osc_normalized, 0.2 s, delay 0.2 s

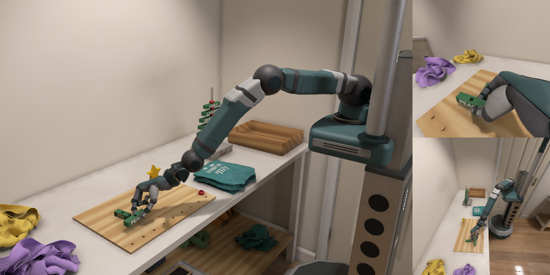R 475 656 791, -15 66 -74, 97 23 0, 7, tips 15 31 124, 15 61 125, 7 45 63. Base. Camera -277 1249 1371, 59 -73 -33, -78 -63 0

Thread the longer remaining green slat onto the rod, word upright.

[0.000, 0.006, -0.013, -0.117, -0.042, 0.083, 1.00, 0.000, 0.000, 0.000, 0.001, 0.000, 0.006, 0.000, 0.000, 0.000, 0.000, 0.000, 0.000]
